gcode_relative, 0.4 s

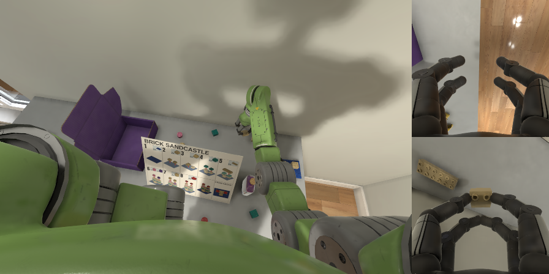R 549 -110 132, 0 0 -100, -44 90 0, 24, tips 19 -19 146, 18 21 146, -18 5 140, -18 -5 140. L 37 506 221, 0 0 -100, -100 0 0, 46, tips 18 31 147, 18 -31 147, -18 -31 147, -18 31 147. Base. Camera 95 13 880, 45 8 -89, 17 -98 0

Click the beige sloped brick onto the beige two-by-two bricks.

T1 G91 G1 X-0.7 Y-0.1 Z0.4 A0.0 B0.0 C0.0 S9.9
T2 G91 G1 X-1.0 Y-0.2 Z0.0 A-0.1 B-0.1 C0.0 S45.9
M100 (base) -66.8 -16.6 -0.1
